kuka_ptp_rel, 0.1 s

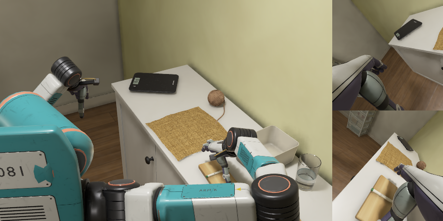R joints 66 111 -69 115 108 -40 -20, 398 -482 50, 0 0 -100, 95 31 0, 93, tips 15 -37 105, 21 131 99, 4 132 103, -13 133 99, -32 124 77. L joints 82 5 -45 90 30 -112 50, 618 -34 182, 0 0 -100, -100 0 0, 93, tips 15 10 122, 21 -103 119, 4 -105 123, -13 -106 119, -28 -102 98. Torso joints 260. Camera -577 -269 953, 83 -4 -56, -6 -100 -1

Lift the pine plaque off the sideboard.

R: PTP_REL {A1 -0.39, A2 -0.48, A3 -0.07, A4 -0.30, A5 -0.50, A6 0.05, A7 0.25}
L: PTP_REL {A1 0.01, A2 -0.02, A3 -0.01, A4 -0.12, A5 -0.01, A6 0.07, A7 -0.04}
